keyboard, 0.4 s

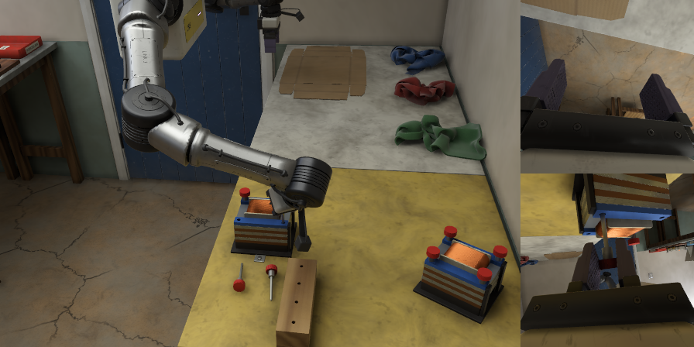R 24 655 901, -24 74 63, -94 -1 -35, 23. L 16 614 1815, 0 100 0, -13 0 -99, 94. Base. Camera 793, -2 54 84, 100 4 0

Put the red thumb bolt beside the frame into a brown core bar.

R> f9 x23
